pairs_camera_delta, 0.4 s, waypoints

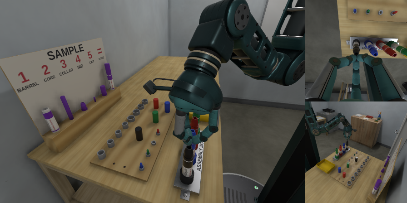R 88 83 336, 6 86 50, 74 -38 55, 1, tips 0 -8 152, 8 5 152, -8 5 152. Base. Camera 406, -6 -86 -50

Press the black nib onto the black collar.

position x=+0 y=+9 z=+6 grip=+12 thumb thumb_x=+0 thumb_y=+19 thumb_z=-12 index index_x=-24 index_y=-14 index_z=-18 middle middle_x=+23 middle_y=-13 middle_z=-17 | base forward=+0 left=+0 turn_left=+0.0
